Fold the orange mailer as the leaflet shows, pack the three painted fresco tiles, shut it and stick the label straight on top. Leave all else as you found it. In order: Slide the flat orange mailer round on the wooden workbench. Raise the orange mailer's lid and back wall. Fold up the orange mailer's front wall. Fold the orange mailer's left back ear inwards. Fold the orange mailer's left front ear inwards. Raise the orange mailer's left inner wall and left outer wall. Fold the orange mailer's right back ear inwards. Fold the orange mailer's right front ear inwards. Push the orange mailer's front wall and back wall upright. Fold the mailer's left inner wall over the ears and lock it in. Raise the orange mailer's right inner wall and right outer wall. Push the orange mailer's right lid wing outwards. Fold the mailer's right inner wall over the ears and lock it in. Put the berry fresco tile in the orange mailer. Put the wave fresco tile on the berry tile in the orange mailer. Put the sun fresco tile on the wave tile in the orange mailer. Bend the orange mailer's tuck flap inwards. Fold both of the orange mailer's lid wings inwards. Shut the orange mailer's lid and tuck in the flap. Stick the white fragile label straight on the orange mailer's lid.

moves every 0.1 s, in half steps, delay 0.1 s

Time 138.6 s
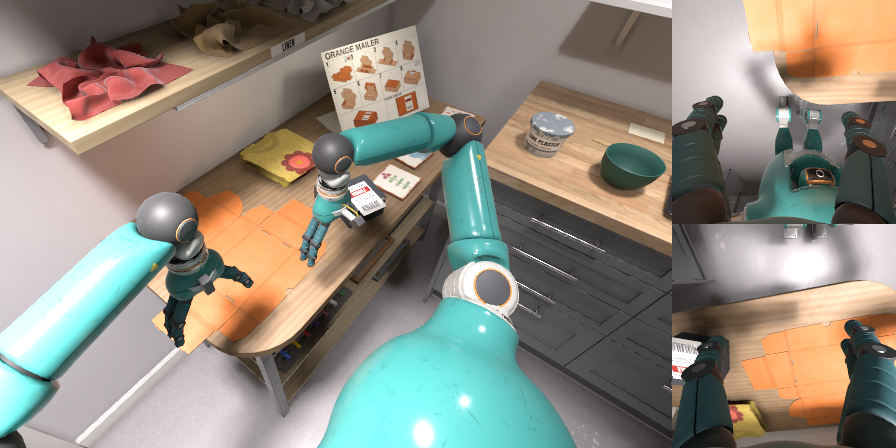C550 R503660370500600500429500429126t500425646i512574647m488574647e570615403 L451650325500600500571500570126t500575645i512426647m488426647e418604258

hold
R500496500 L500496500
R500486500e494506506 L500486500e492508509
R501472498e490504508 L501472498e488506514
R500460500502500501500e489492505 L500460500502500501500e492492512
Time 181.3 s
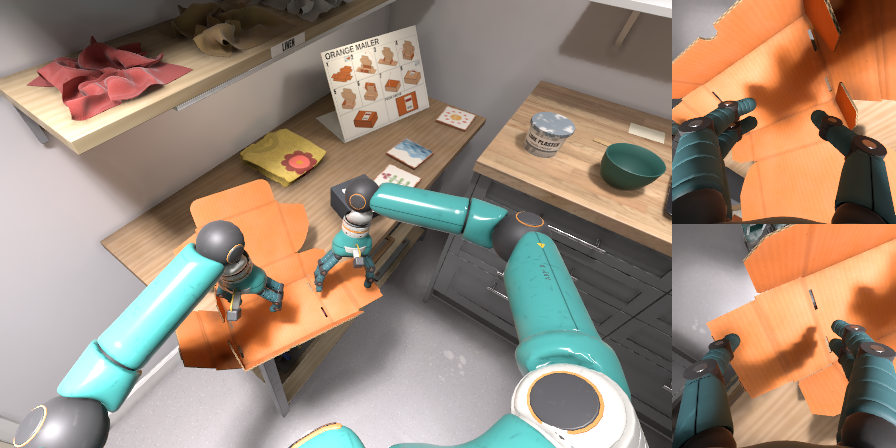C550 R511686359483593468402480493102t500440649i512560649m488560649e585625343 L465675340505599511401504509060t500539646i512462646m488462646e421630271

R564502533462554510500t500517500i500487501m500487501 L494580513
R555502537460556509500t500502498i500499499m500498499 L494578513t500502500i500498500m500499500
R532504538460556509500t500508499i500496500m500496500 L496562507
R505506539462554510500t500493498i500505498m500504498 L501538503m500498500
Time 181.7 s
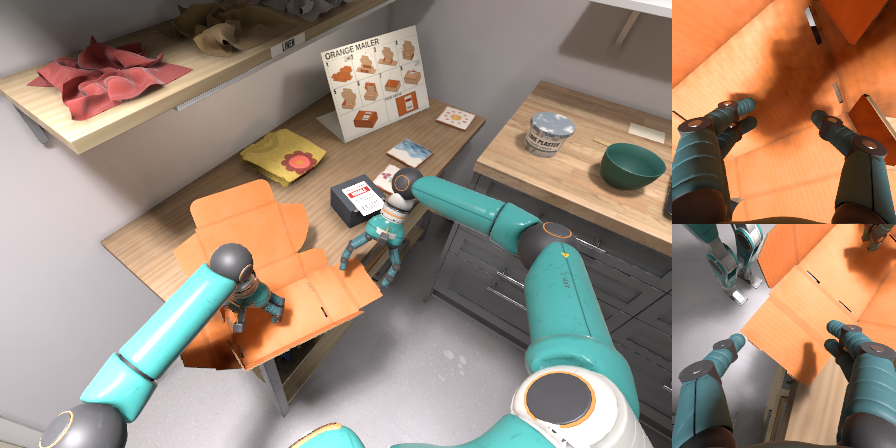C550 R524686367460579454411478540095t500444647i512556648m488556648e596627339 L463692342503599511401502512062t500540646i512461646m488461646e424637270

R482510541462554510500t500502500i500498500m500498500 L502522501t500502500i500498500m500498500
R468512544462554510500t500496499i500503499m500502499 L503526499
R451522537464552510500t500504500i500498500m500498500e466532501 L501528498
R434530526466550508500t500520500i500486501m500486501 Li500496502
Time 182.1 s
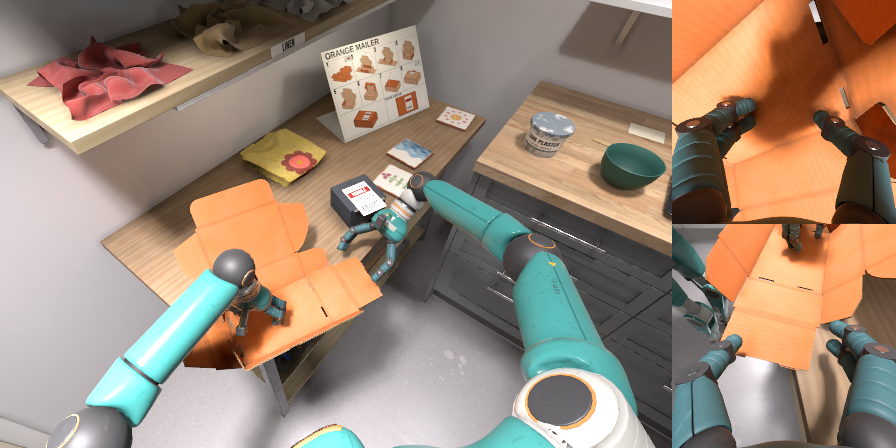C550 R518687376435561455437490577097t500443646i512558647m488557647e592633338 L464694343503599512401502512064t500542645i512462645m488460646e425639270

R447524515477536506500t500500499i500498499m500498499 L499528497
R477512509491516503500t500494499m500502499 Li500495503
Li500494503
hold
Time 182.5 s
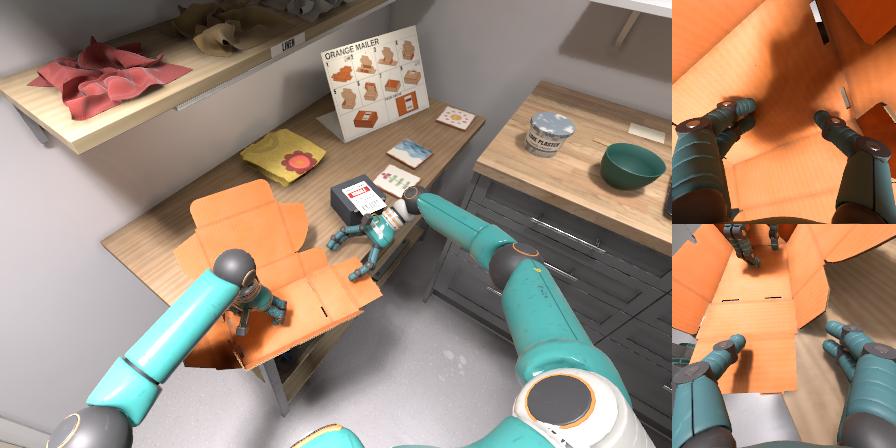C550 R510691378425553461454500589088t500447646i512553647m488552647e587639337 L464694343503599512401502512065t500543645i512462645m488460646e425639270

Ri500501500 L498528499i500493503
Lt500499501i500492503
Li500491503
R498498506
Li500490503
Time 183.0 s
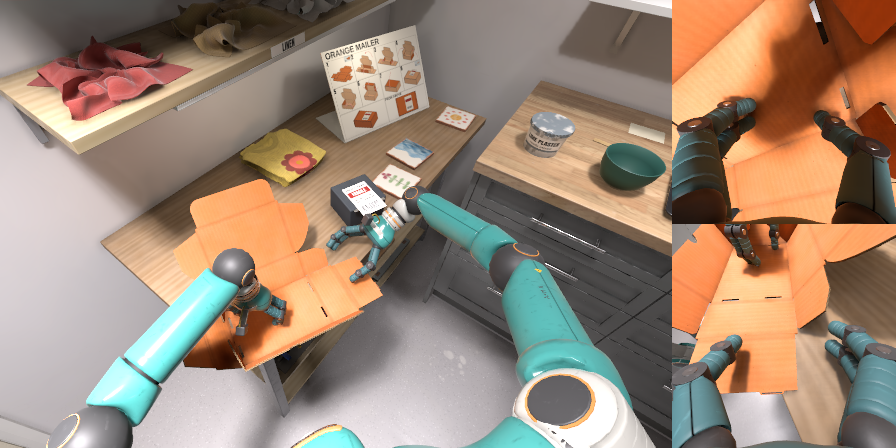C550 R510691378424553461454500589094t500444646i512556646m488555647e587639337 L464694343504599512401502512064t500542645i512462646m488460646e425639270

R497500505 Lt500500501
Li500489503
hold
R494500501 L501530498i500488503
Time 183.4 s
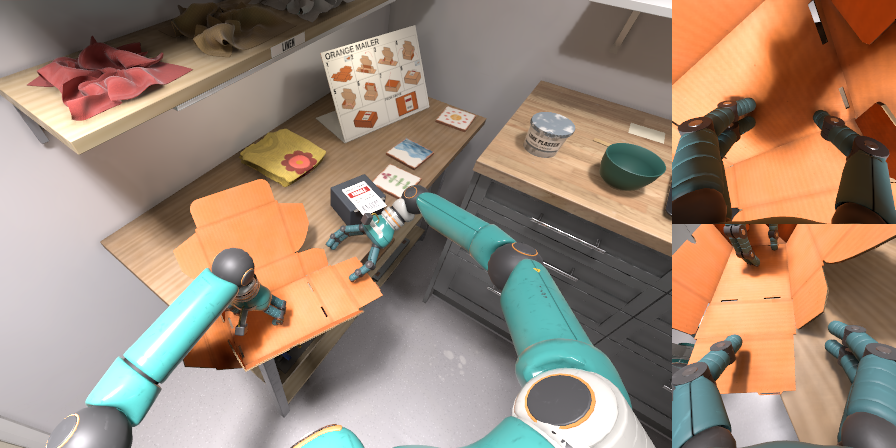C550 R509691379425553461454500589095t500444646i512556646m488555647e587639338 L464694343504599512401503512064t500542646i512461646m488460646e425639270

R474500495
R457500488500498500500 Li500487502
R450500485
R458500479 Li500486502
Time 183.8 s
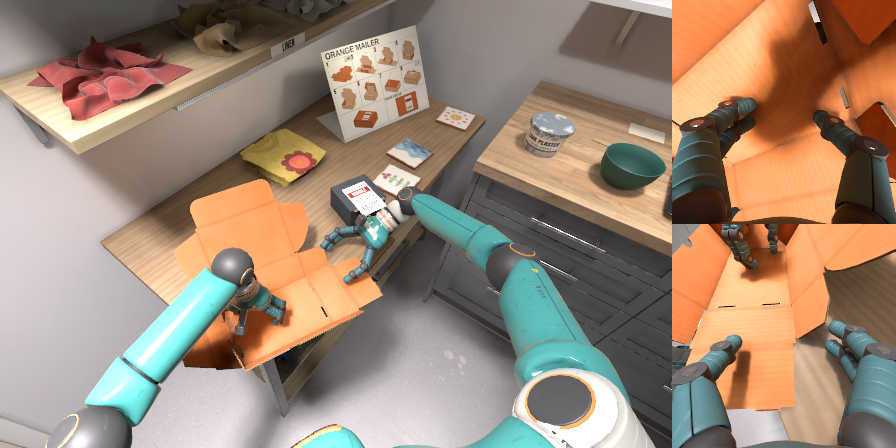C550 R505691377425553461454500589095t500444646i512556646m488555647e585640338 L464694343504599512401503512064t500542646i512462647m488460646e425639270

R484496463
R507492450e562492484 Li500486501
R508488445500500500500e562486484 Lt500502500i500485501
R495486446
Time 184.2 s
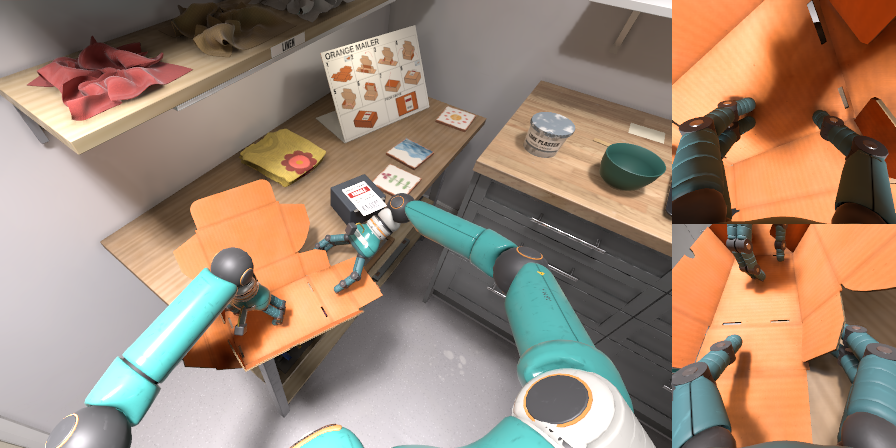C550 R500690370425553461454500589095t500444646i512557646m488555647e591640336 L464694343504599512401503512064t500541646i512461647m488460646e425638270

R473488453i500497501
R455488463i500495501 Li500484501
R443494469
R436500469i500490502 Li500483501
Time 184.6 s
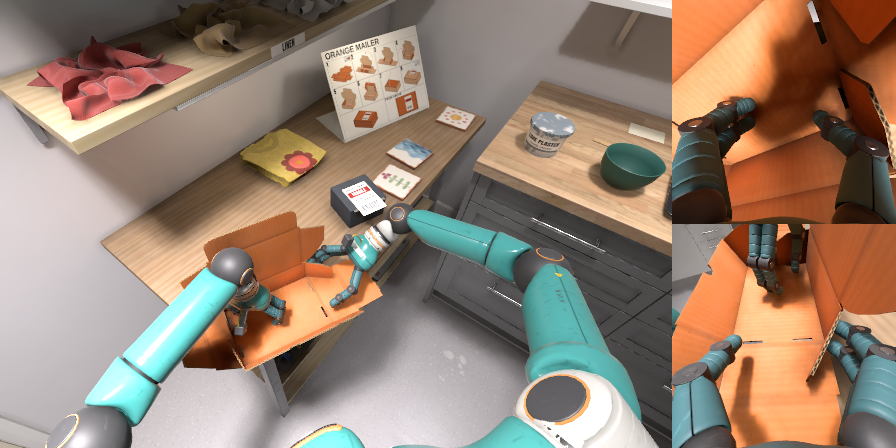C550 R498687359425553461454500589097t500444646i512561646m488556646e597638334 L464694343504599511401503512064t500541645i512461646m488460646e425639270

R433504467i500487502 Lt500503501
R441504473i500488502m500491502
R508500506500500500500i500488502m500491502 L499502502500500500500t500502501i500485501
Ri500488502m500491502
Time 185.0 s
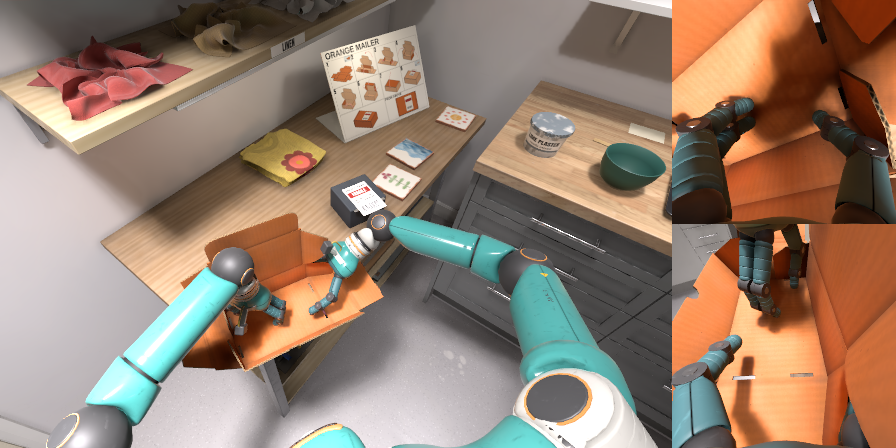C550 R485687354424552462455500589099t500443646i512559646m488560646e591641335 L464694343504599511401503512064t500541645i512459646m488460646e425638270

R518502509i500492501m500496501 Lt500503501i500494501
Rm500501500 Li500510500
Ri500498500 Lt500501500i500514499
Ri500500499 Lt500494499i500502500m500503500
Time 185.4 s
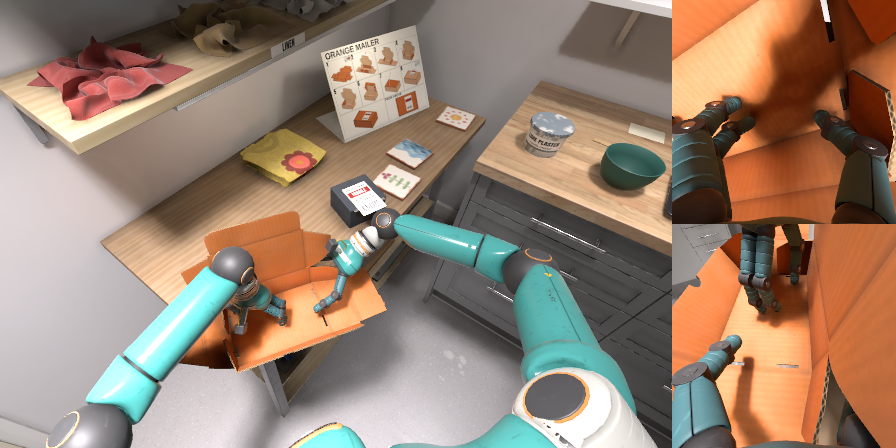C550 R489687356424553462456500590091t500443646i512550648m488553647e593641335 L464694343504599511401502512072t500543646i512447648m488460646e425638270

Ri500502499 L500510500t500475495i500513500m500516498
R502504501498500499500i500503499 L501516498t500470492i500517499m500521497
R508504513493502496500i500503500 L500522500t500485496i500513499m500511498
R515502527487504494500i500502500 L496526499t500513503i500503500m500491502
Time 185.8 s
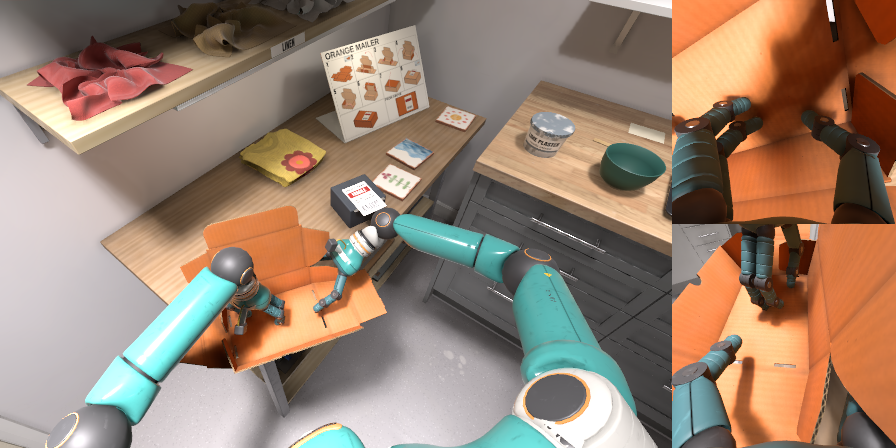C550 R489687356424553462455501590092t500443646i512552647m488555647e593640335 L464694343505599512401504512040t500522642i512457647m488472645e425638270

R520500535484504494500i500503500 L493526500t500529505i500496500m500478502
R520502535483504493500 Lt500526503i500495501m500480502
R524504533484506492500 Lt500526502i500494501
R526502529486506493500 Lt500526502i500493502
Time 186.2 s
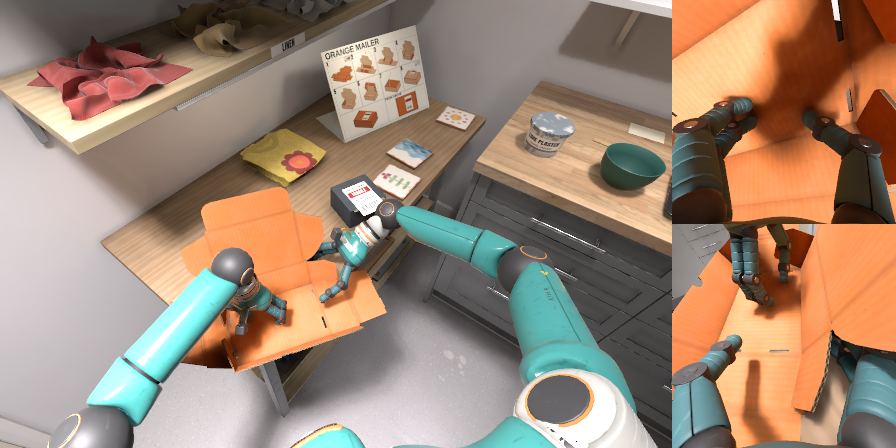C550 R493686362425552458458512590094t500444646i512554647m488555647e590640336 L464694343506599511401504513055t500530643i512458645m488459646e426639270

R530502527486504493500 Lt500525501i500493502
R528502526486504493500 Lt500522501i500492502
R528504526486504493500 Lt500517500
R527504525487504494500 Li500491502
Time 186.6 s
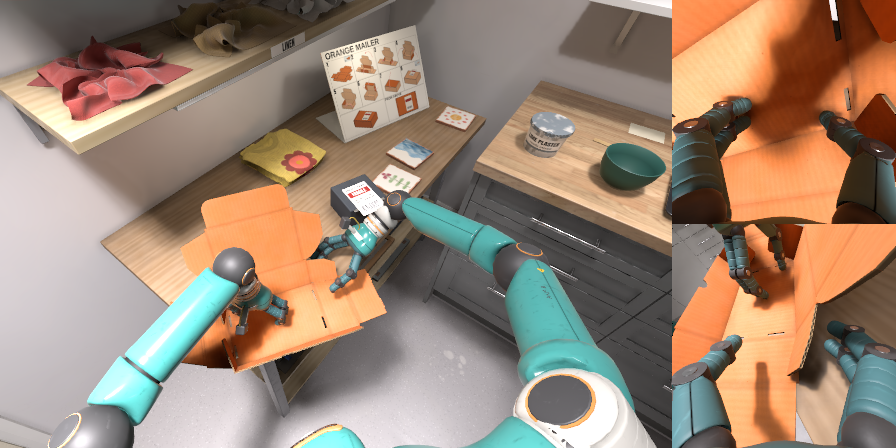C550 R499686367427552456462523590094t500444646i512555647m488555647e588639337 L464694343504599512401503513076t500549645i512457646m488454647e426638270

R516502516492504497500 Lt500505500
Lt500491501i500501501m500505500
Lt500477500i500510500m500512499
Lt500467498i500518499m500519498
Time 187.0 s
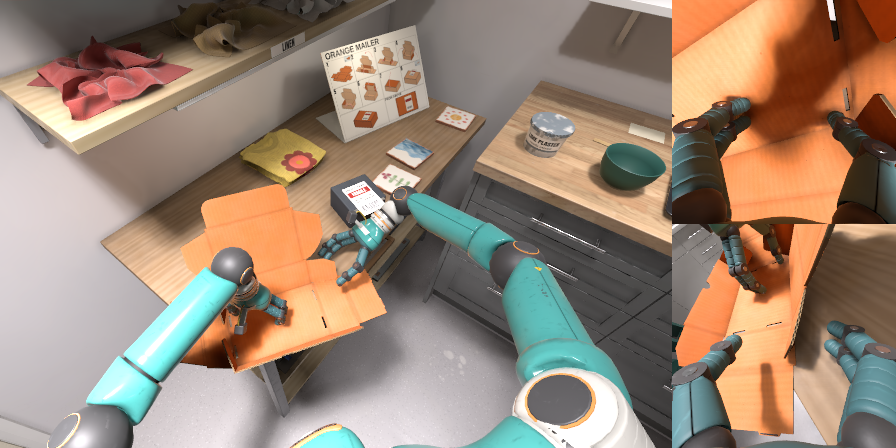C550 R503687371427551454466531589094t500444646i512555647m488555647e587638338 L464694343505599511401503513086t500558645i512456646m488455647e426638270

Li500518499m500514498
Lt500480498i500511500m500502500
R501504503 Lt500494500i500504501m500493501
L498526496t500503501i500500502m500490502
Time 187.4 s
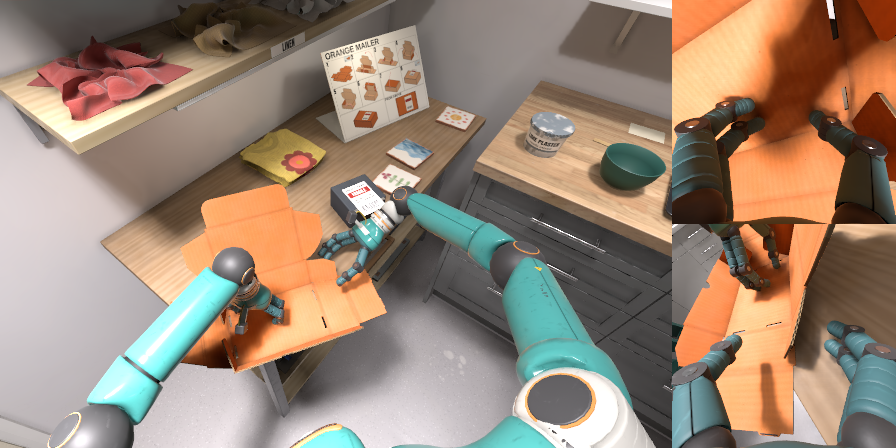C550 R503687371427551454466530589094t500444646i512555647m488555647e587638338 L464694343504599512401502512052t500535644i512461645m488471645e426638270

Lt500505502i500498502m500491501
Lt500507501i500497501m500494500
R499502502498500499500 Lt500508501i500496501m500495500
Lt500509501i500495501
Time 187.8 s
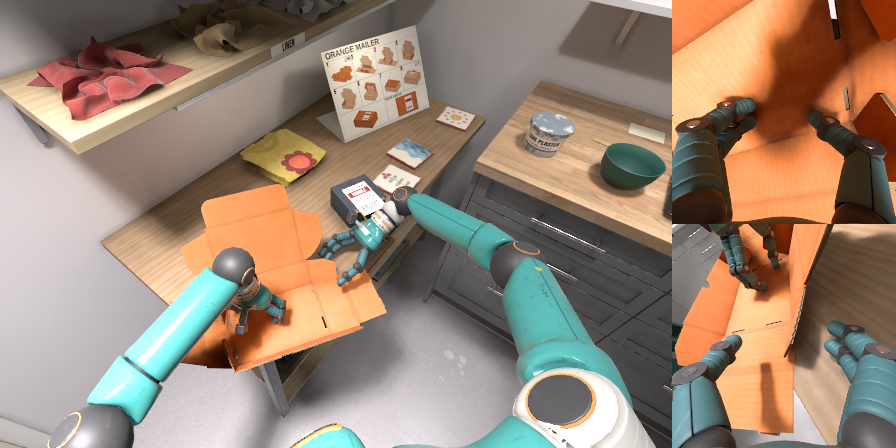C550 R503687371427551454466530589094t500444646i512555647m488555647e587638338 L464694343504599512401503512057t500535644i512462645m488460647e426638270

R503498492e514490500 Li500494502m500497500
R511490473500502500500 Lt500509502
R518486459 Li500493502m500498500
R520484453502502501500 Lt500510502
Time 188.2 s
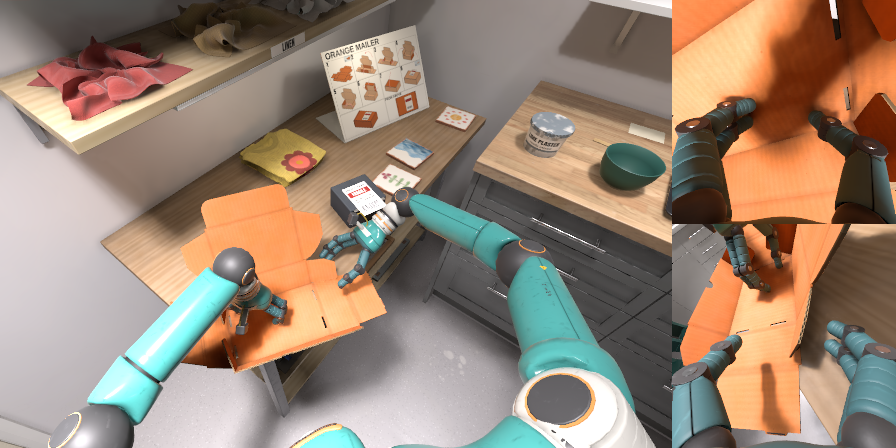C550 R504686369427551454466531589094t500444646i512555647m488555647e592637337 L464694343504599512401503513059t500536644i512462645m488457647e426638270

R513486451504502501500
R506492448506502502500
R493498450511500505500
R480502451517498507500 Lt500510501m500499500
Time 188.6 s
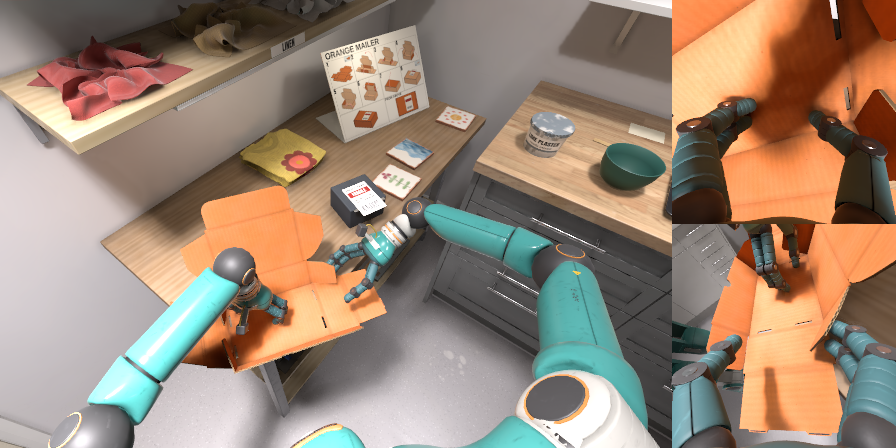C550 R508683357426552458468528591095t500444646i512557646m488555647e605634332 L464694343504599512401502513060t500536644i512462645m488456647e426638270

R466504461522498507500i500498500
R453508476522500507500e497504501
R446512488519500508500e484510506
R443516498519498508500i500498501
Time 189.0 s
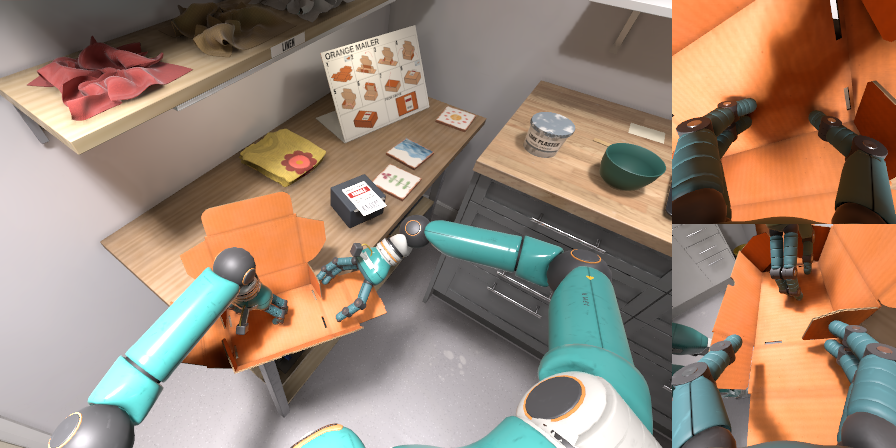C550 R503683348423553464467514593095t500444646i512557646m488555647e608634330 L464694343504599512401502513061t500537644i512463645m488455647e426639270

R445520504516498506500
R446522505508500503500
R458518505
R479510505502500501500i500501500
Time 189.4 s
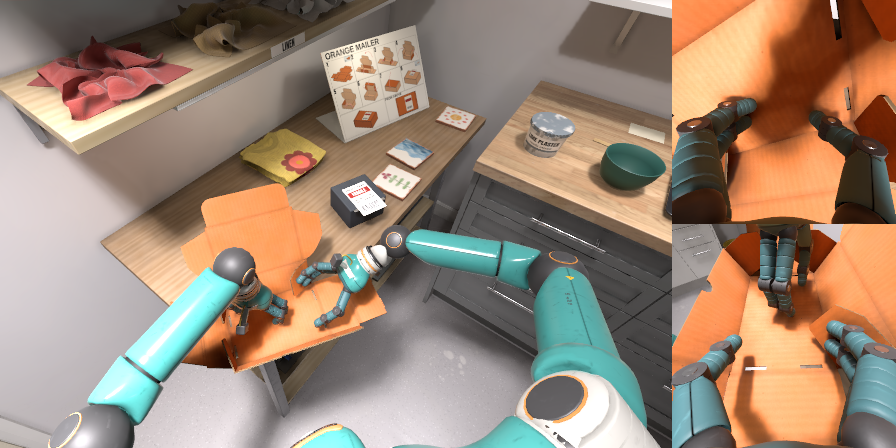C550 R490687348421553471466501594094t500443646i512554647m488554647e601639332 L464694343504599512401503513061t500537644i512463645m488455647e426638270

R521500504m500502499
R569492501
R600490509
R607494524e565468471
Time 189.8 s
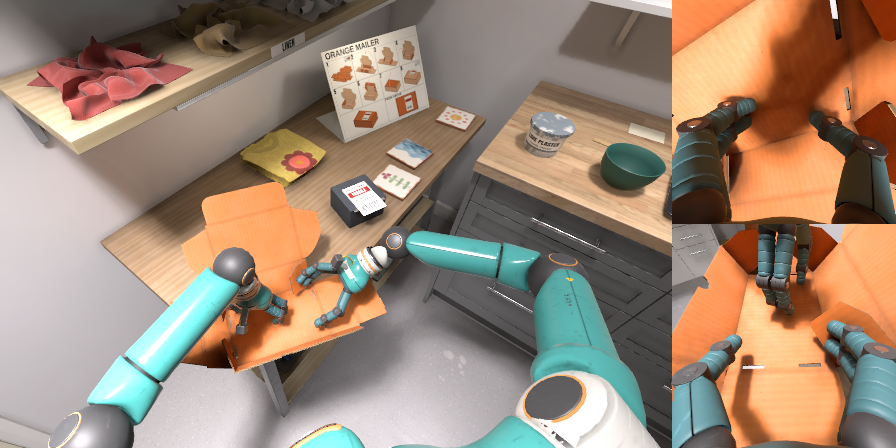C550 R494687348420553472466499594094t500443646i512555647m488555647e605638330 L464694343504599512401503513061t500536644i512462645m488455647e426638270

R604500536498498499500
R603504537m500499500
R588508506
R567514454
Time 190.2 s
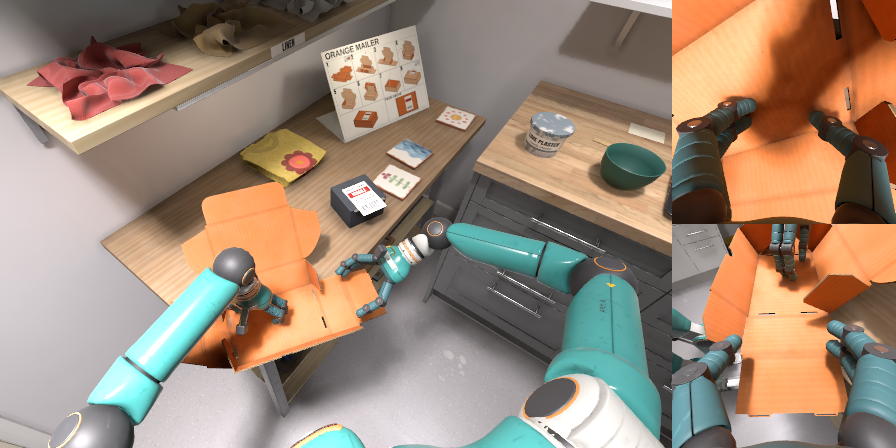C550 R514686353421554471466500594095t500443646i512555647m488556646e617632324 L464694343504599512401503513061t500537644i512463645m488455647e426639270

R538514439
R515506467
hold
hold
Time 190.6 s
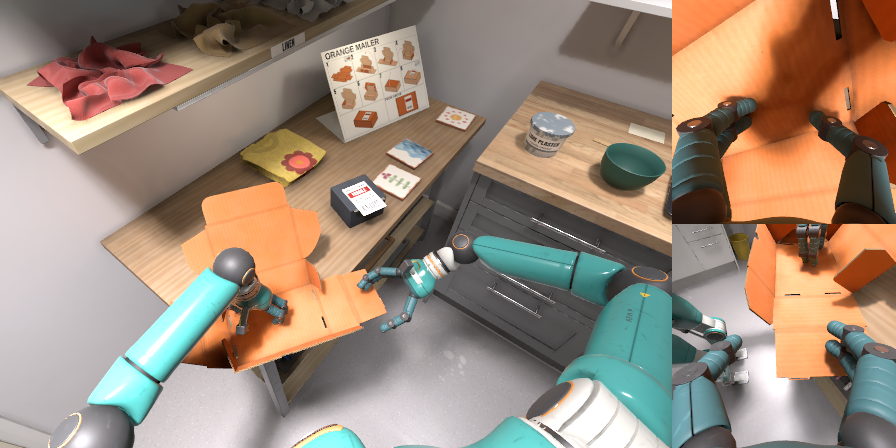C550 R527688345420553471466500594094t500443646i512555647m488555646e626628317 L464694343504599512401503513061t500537644i512463645m488455647e426639270

hold
R479508491
R459512482e486510510
R451512479e484510513
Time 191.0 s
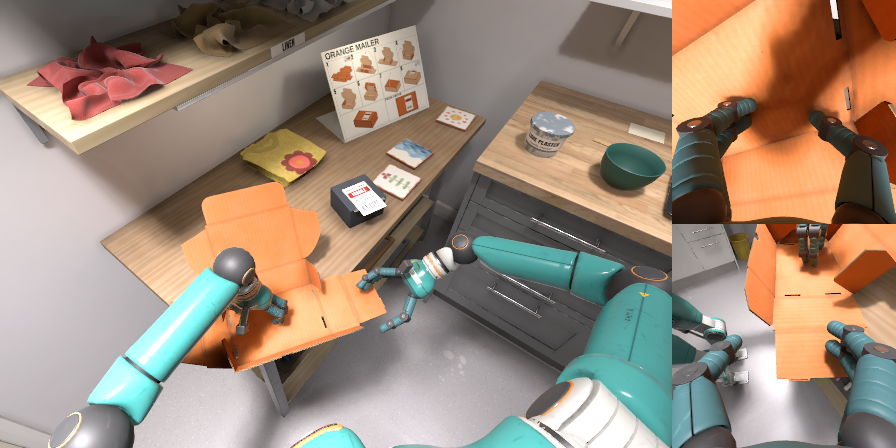C550 R527689345421553471466500594094t500443646i512555647m488555646e626629317 L464694343504599512401503513061t500537644i512463645m488455647e426639270

R453510480
R452510482
R453504495500502500500
R464498522
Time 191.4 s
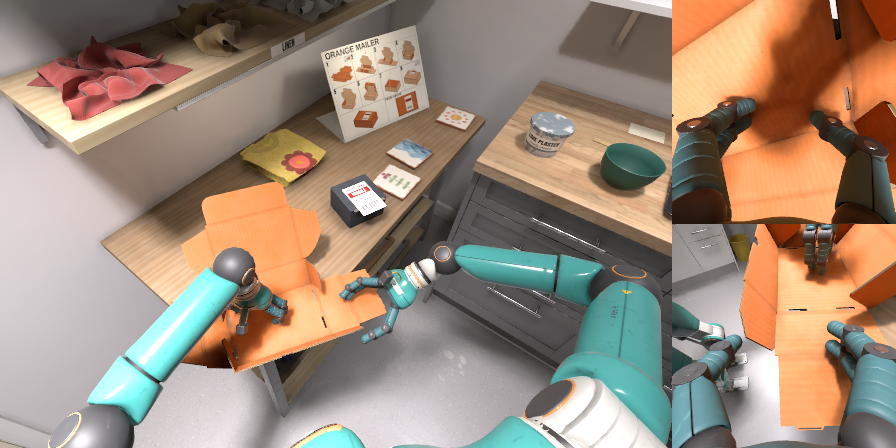C550 R515691340421553471466500594094t500443646i512555647m488555646e621632320 L464694343504599512401503513062t500537644i512462645m488455647e426639270

R478492548
R475486555
R463484548
R451484530
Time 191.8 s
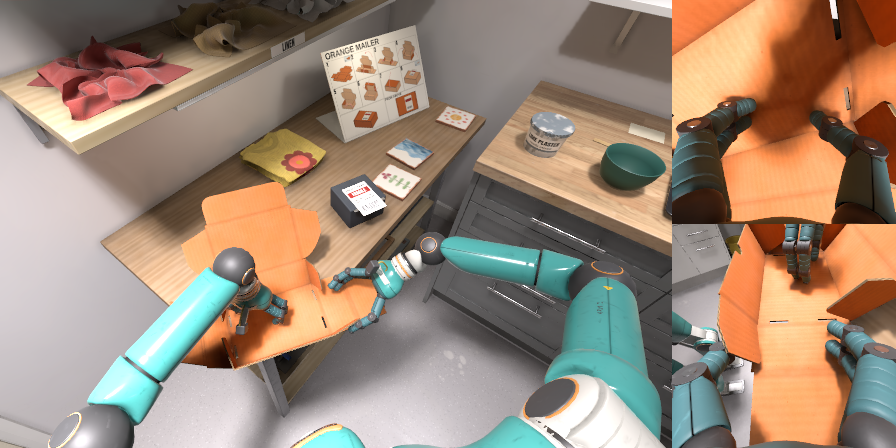C550 R509689347420553471466500594095t500443645i512555647m488555646e615635325 L464694343504599512401503513062t500537644i512462645m488455647e426638270

R443488513
R442494493t500502500e468500522
R442500475500502500500i500501499
R447506464
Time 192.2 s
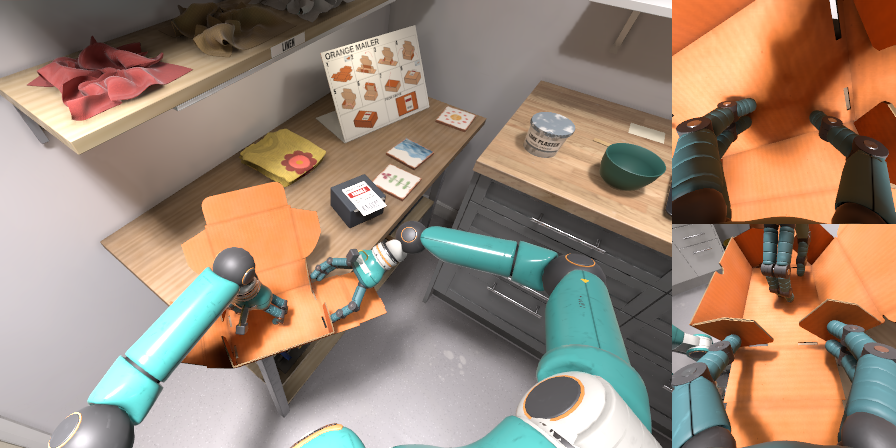C550 R498686350421554471466500594095t500443645i512555647m488555646e607636330 L464694343504599512401503513062t500537644i512462645m488455647e426639270

R455512463
R474512478
R492506494t500497500i500502500m500502500
R511498509
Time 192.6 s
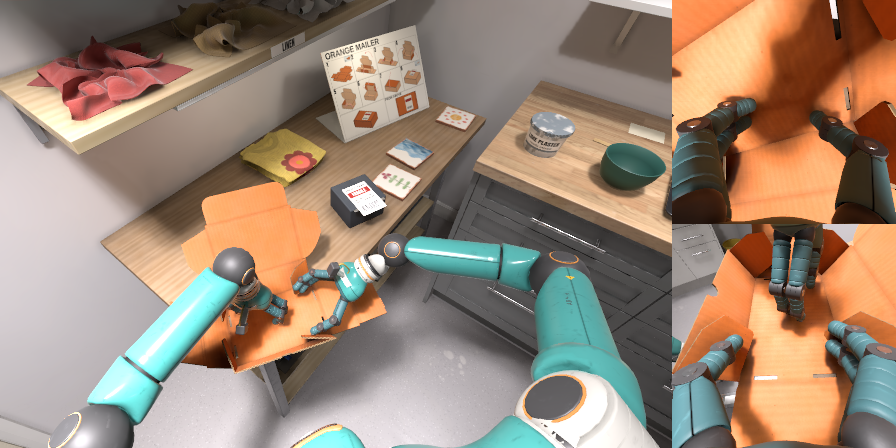C550 R489687343420553471466500594093t500445645i512556646m488555646e603638332 L464694343504599512401503513062t500537644i512462645m488455647e426639270

R528494519t500495500i500503500m500504500
R550494529t500494500i500504500m500504500
R567496533t500494500i500503500
R576494534t500494499i500504500m500503500
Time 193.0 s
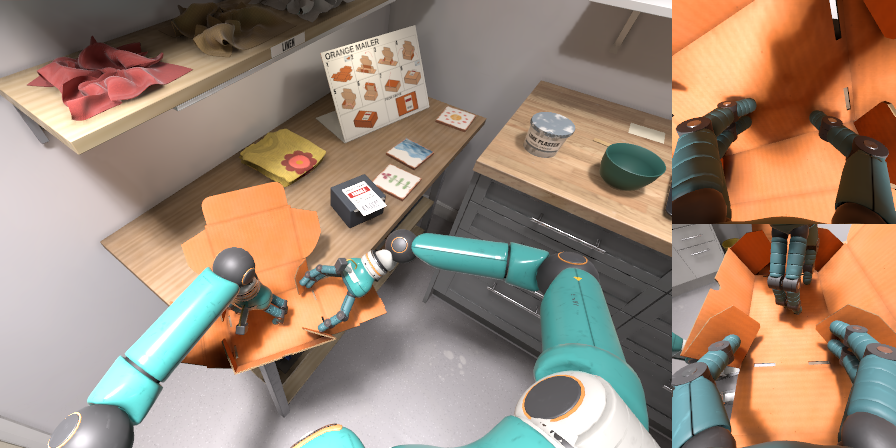C550 R495686346420554472467500594101t500440646i512558646m488559646e607636330 L464694343504599512401503513062t500537644i512462645m488455647e426639270

R575494531t500498500
R547496520
R514500507m500501500
Rt500501500
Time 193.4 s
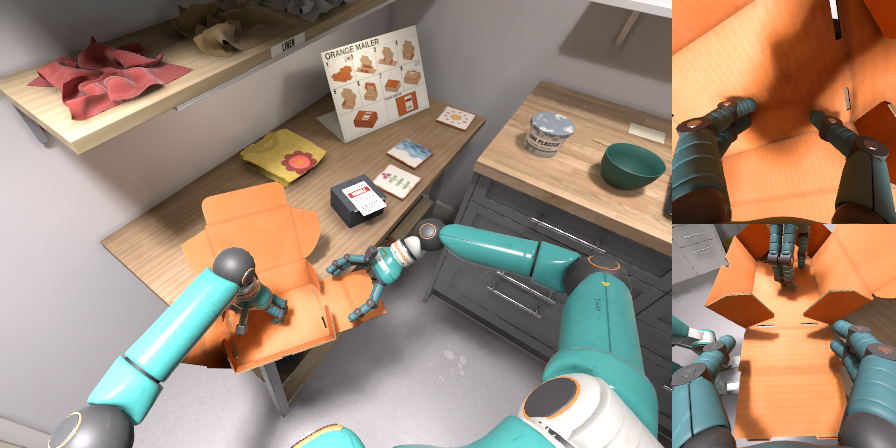C550 R509685352420554472467500594108t500436645i512562647m488561646e615633326 L464694343504599512401503513062t500537644i512462645m488455647e426639270

hold
hold
hold
Rt500498500i500503500m500503500
Rt500487496i500513497m500513497
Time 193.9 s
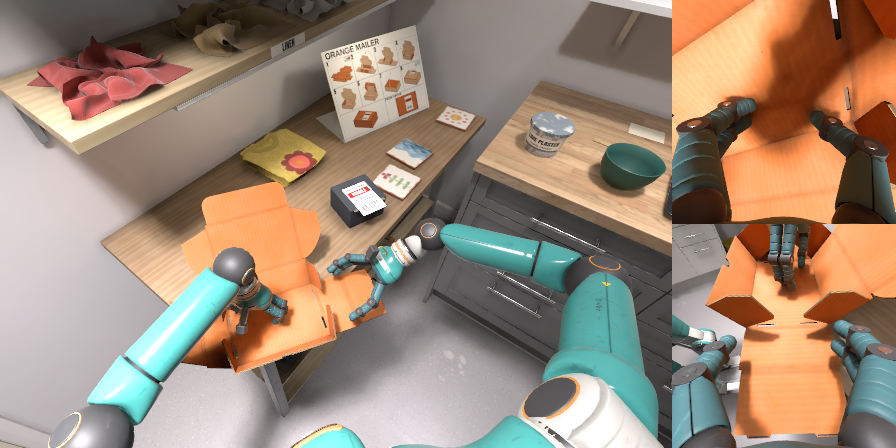C550 R510685352420553472467500594108t500437645i512562647m488562646e615633326 L464694343504599512401503513062t500537644i512462645m488455647e426639270

Rt500473490i500527491m500527491
Rt500469484i500533484m500533484
Rt500475484i500527485m500527485
Rt500485489
